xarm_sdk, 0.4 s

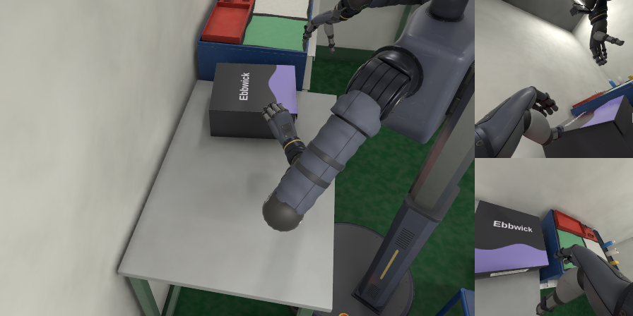R 450 -200 302, 0 0 -100, 100 0 0, 96, tips 15 -9 124, 21 103 125, 4 103 125, -13 103 122, -28 102 104. L 408 89 185, 79 -45 -42, -43 10 -90, 30, tips 15 -25 124, 21 -69 125, 4 -69 125, -13 -69 122, -28 -72 109. Base. Camera -149 919 1055, 45 -51 -74, -75 -66 0
right.set_servo_cartesian([450.0, -200.2, 302.2, -179.8, 0.0, 90.0])
right.set_gripper_position(850)
right.move_thumb(14.8, -9.2, 123.9)
right.move_index(21.1, 103.2, 124.8)
right.move_middle(4.3, 103.1, 125.3)
right.move_ring(-12.8, 103.3, 121.6)
right.move_little(-27.9, 101.9, 103.7)
left.set_servo_cartesian([408.4, 88.9, 185.0, -115.3, -6.8, -116.6])
left.set_gripper_position(263)
left.move_thumb(14.9, -24.6, 124.1)
left.move_index(20.7, -69.2, 125.3)
left.move_middle(4.1, -69.4, 125.0)
left.move_ring(-12.9, -69.5, 121.9)
left.move_little(-27.5, -72.3, 109.2)
base.move(0.0, 0.0, 0.0)

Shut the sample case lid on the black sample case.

right.set_servo_cartesian([450.2, -200.3, 302.1, -179.8, -0.1, 90.0])
right.move_thumb(14.8, -9.2, 124.1)
right.move_index(21.2, 103.9, 125.0)
right.move_middle(4.4, 103.4, 124.7)
right.move_ring(-12.7, 103.4, 121.5)
right.move_little(-27.9, 102.1, 103.6)
left.set_servo_cartesian([402.0, 95.6, 189.2, -115.3, -6.8, -116.6])
left.set_gripper_position(461)
left.move_thumb(14.9, -10.4, 124.2)
left.move_index(20.7, -83.3, 125.3)
left.move_middle(4.1, -82.5, 125.0)
left.move_ring(-12.4, -81.2, 121.9)
left.move_little(-27.5, -85.3, 109.2)
